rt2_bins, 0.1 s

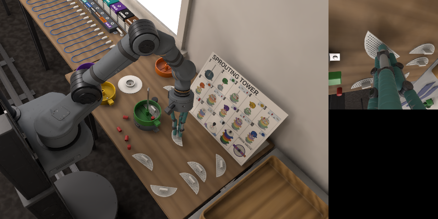R 489 -186 56, -18 -28 -94, 84 -55 0, 14. Base. Camera -21 -618 1092, 41 44 -80, 79 -61 8

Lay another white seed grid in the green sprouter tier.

0 117 131 136 128 128 134 237 128 128 128
